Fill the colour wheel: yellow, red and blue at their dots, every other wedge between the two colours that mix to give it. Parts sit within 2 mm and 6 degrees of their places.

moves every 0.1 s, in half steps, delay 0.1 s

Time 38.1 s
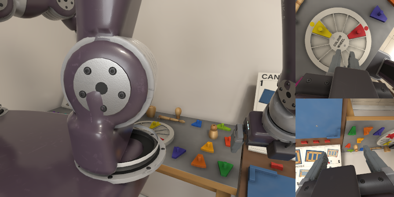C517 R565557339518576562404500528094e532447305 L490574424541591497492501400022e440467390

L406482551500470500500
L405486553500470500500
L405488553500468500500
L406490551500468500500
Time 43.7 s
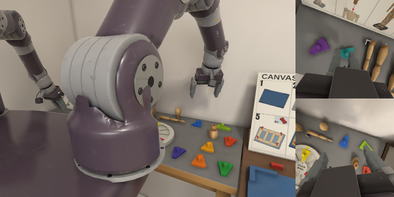C517 R563554440500588547600500500094e530469362 L387580482516589542594500465022e389480409

hold
R499530516500500500460
R498562534502500499460
R497574540502500499460
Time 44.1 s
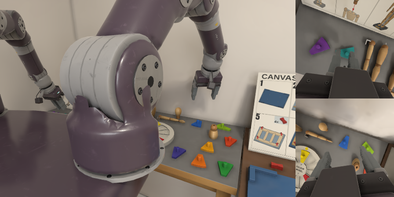C517 R563559442500589546600500500062e531471364 L386580482516589542594500465022e389480409

R497572537501500502477
R497572530
R498572524502500499500
R499572518
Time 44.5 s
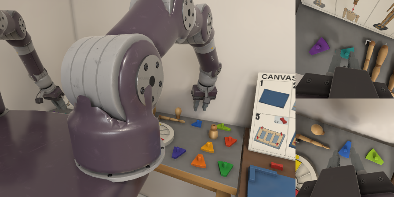C517 R562575450499589546600501500031e533487371 L387580483515589542594500465022e389480409

R499570513
R499554506
R498534501
R499516498
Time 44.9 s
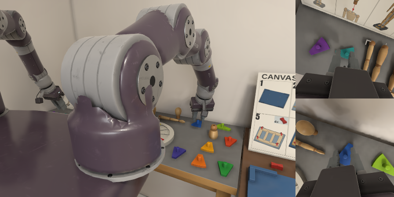C517 R562589453500589546600500500031e533500374 L387580483515589542594500465022e389480409

R500504497
hold
hold
R500498497500500500469
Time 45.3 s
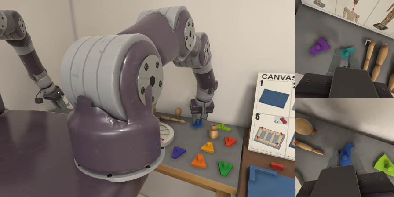C517 R562590453500588547600500500031e533502375 L386580482516589542594500465022e389480409

hold
hold
hold
R498494497500502500500
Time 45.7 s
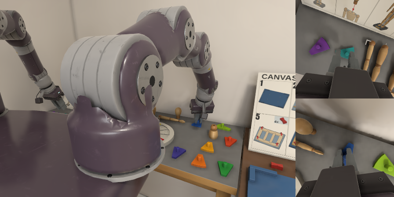C517 R562590453500589547600500500011e533502375 L386580482516589542594500465022e389480409

R492474489500512500500
R483452477498520501500
R466442458498524504500
R449444443498524504500
